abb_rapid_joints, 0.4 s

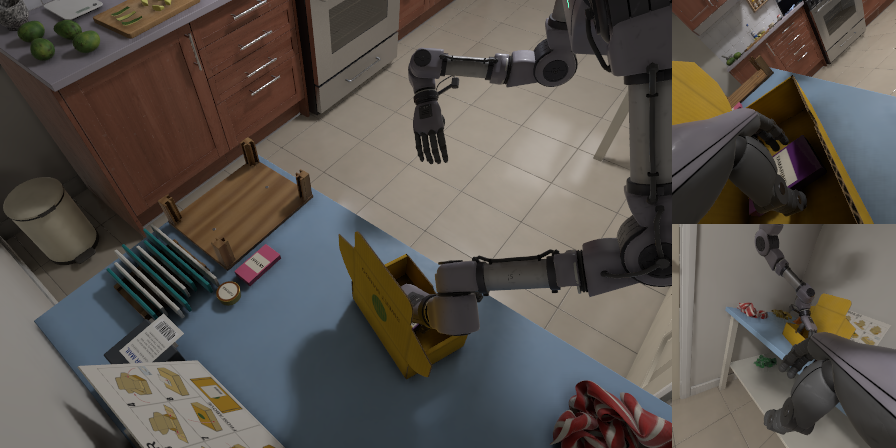R joints -9 -5 100 49 -107 -79, 242 -83 114, -33 25 -91, -3 96 28, 55, tips 15 12 125, 24 82 125, 5 82 126, -14 82 122, -35 82 109. L joints -27 30 93 68 -38 -62, 271 372 23, 4 -3 -100, -79 62 -5, 67, tips 15 -6 124, 24 -87 126, 5 -88 126, -14 -88 122, -37 -88 109. Torso joints 736. Base. Camera 277 872 963, 18 -61 -78, -98 -21 -6
T_ROB_R: MoveAbsJ [-9.5,-5.1,100.2,49.4,-107.2,-79.4], vmax, fine, tool0;
T_ROB_R: g_MoveTo 54.6;
T_ROB_R: Set_thumb [14.9,11.9,124.6];
T_ROB_R: Set_index [23.6,81.5,125.4];
T_ROB_R: Set_middle [5.0,81.5,125.6];
T_ROB_R: Set_ring [-13.9,81.9,121.6];
T_ROB_R: Set_little [-35.5,82.4,109.4];
T_ROB_L: MoveAbsJ [-26.6,30.3,92.6,68.1,-38.2,-61.6], vmax, fine, tool0;
T_ROB_L: g_MoveTo 66.9;
T_ROB_L: Set_thumb [15.1,-5.6,124.4];
T_ROB_L: Set_index [24.2,-87.4,125.5];
T_ROB_L: Set_middle [5.0,-87.5,125.6];
T_ROB_L: Set_ring [-14.4,-87.7,121.8];
T_ROB_L: Set_little [-36.7,-88.3,109.3];
Set_torso [735.9];
Set_base [0.0,0.0,0.0];

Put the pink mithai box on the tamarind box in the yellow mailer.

T_ROB_R: g_MoveTo 55.0;
T_ROB_R: Set_thumb [14.8,11.5,124.7];
T_ROB_R: Set_index [23.4,81.5,125.4];
T_ROB_R: Set_middle [5.0,81.7,125.6];
T_ROB_R: Set_ring [-13.9,82.0,121.6];
T_ROB_R: Set_little [-35.3,82.5,109.4];
T_ROB_L: MoveAbsJ [-32.5,36.2,103.8,63.8,-37.0,-49.6], vmax, fine, tool0;
T_ROB_L: g_MoveTo 68.4;
T_ROB_L: Set_thumb [15.1,-4.6,124.4];
T_ROB_L: Set_index [24.2,-88.4,125.5];
T_ROB_L: Set_middle [5.0,-88.5,125.6];
T_ROB_L: Set_ring [-14.4,-88.7,121.8];
T_ROB_L: Set_little [-36.5,-88.2,109.3];
Set_base [0.0,-0.1,0.0];
